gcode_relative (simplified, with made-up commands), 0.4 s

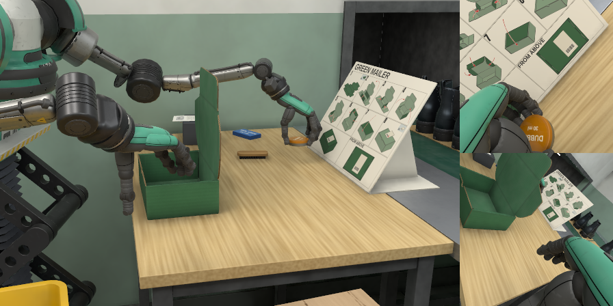R 419 -323 919, 12 23 -96, 48 84 26, 96, tips 15 -12 123, 21 106 124, 4 107 125, -13 107 121, -27 101 104. L 696 321 823, -1 1 -100, -100 -1 1, 48, tips 16 -14 124, 22 -74 125, 3 -80 125, -13 -75 121, -28 -74 109. Base. Camera 587 -1098 1211, -6 96 -29, 100 6 0

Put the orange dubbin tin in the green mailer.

T2 G91 G1 X0.0 Y0.0 Z0.0 A0.0 B0.0 C0.0 S33.1
M100 (base) -37.8 38.9 5.1
